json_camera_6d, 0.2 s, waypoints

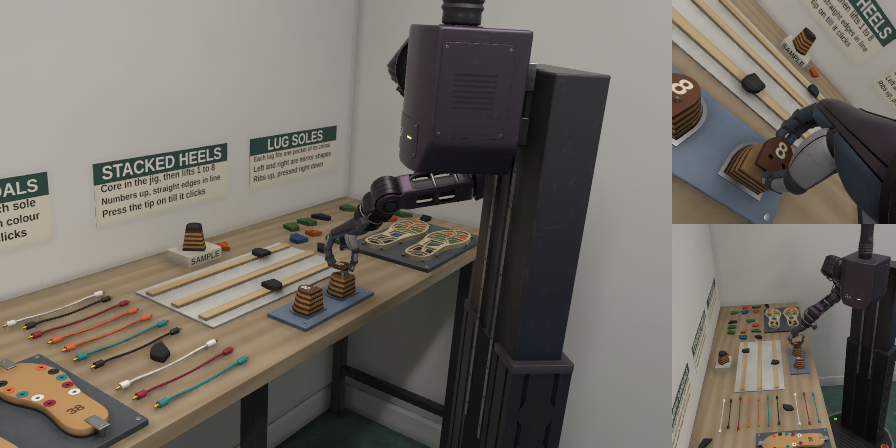R 12 88 1447, -6 95 30, -80 -22 56, 40, tips 13 13 104, 20 64 105, 5 65 105, -8 35 48, -18 35 43. Base. Camera 601, 5 -95 -30
{"arm": {"position": [0.012, 0.088, 1.447], "rotation": [-0.596, 0.211, -0.775, -0.801, -0.223, 0.555], "gripper": 0.040, "thumb": [0.013, 0.013, 0.104], "index": [0.020, 0.064, 0.105], "middle": [0.005, 0.065, 0.105], "ring": [-0.008, 0.035, 0.048], "little": [-0.018, 0.035, 0.043]}, "base": [0.000, 0.000, 0.000]}

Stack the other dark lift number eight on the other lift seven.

{"arm": {"position": [0.013, 0.090, 1.447], "rotation": [-0.596, 0.211, -0.775, -0.801, -0.222, 0.556], "gripper": 0.025, "thumb": [0.013, 0.025, 0.102], "index": [0.020, 0.058, 0.104], "middle": [0.005, 0.058, 0.103], "ring": [-0.009, 0.035, 0.047], "little": [-0.018, 0.035, 0.043]}, "base": [0.000, 0.000, 0.000]}
